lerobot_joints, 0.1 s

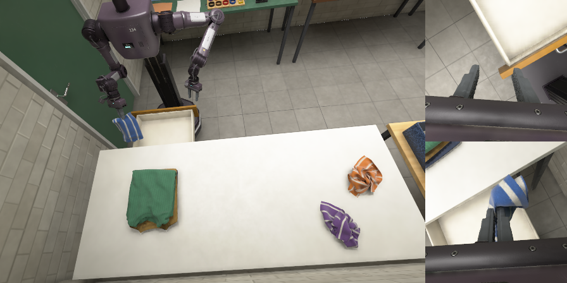R joints 0 -1 -4 123 -49 -94 77, 484 -140 1000, 50 0 -87, -36 -91 -21, 3. L joints -60 67 28 132 -50 -25 65, 303 301 900, 29 -19 -94, -58 -82 -1, 50. Torso joints 815. Base. Camera 1233 479 2014, -45 -5 -89, 6 99 -9
{"right_j1.pos": 0.2, "right_j2.pos": -1.4, "right_j3.pos": -4.3, "right_j4.pos": 122.7, "right_j5.pos": -49.2, "right_j6.pos": -94.3, "right_j7.pos": 77.0, "right_grip.pos": 3, "left_j1.pos": -59.9, "left_j2.pos": 67.2, "left_j3.pos": 27.8, "left_j4.pos": 132.4, "left_j5.pos": -49.6, "left_j6.pos": -24.9, "left_j7.pos": 65.0, "left_grip.pos": 45, "t1.pos": 814.6, "forward.pos": 0.0, "left.pos": 0.0, "turn_left.pos": 0.0}

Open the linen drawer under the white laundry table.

{"right_j1.pos": 0.8, "right_j2.pos": 0.6, "right_j3.pos": -7.6, "right_j4.pos": 121.9, "right_j5.pos": -45.1, "right_j6.pos": -94.1, "right_j7.pos": 85.5, "right_grip.pos": 1, "left_j1.pos": -59.9, "left_j2.pos": 67.2, "left_j3.pos": 27.8, "left_j4.pos": 132.4, "left_j5.pos": -49.6, "left_j6.pos": -24.9, "left_j7.pos": 65.0, "left_grip.pos": 46, "t1.pos": 814.6, "forward.pos": 0.1, "left.pos": 0.2, "turn_left.pos": 0.0}
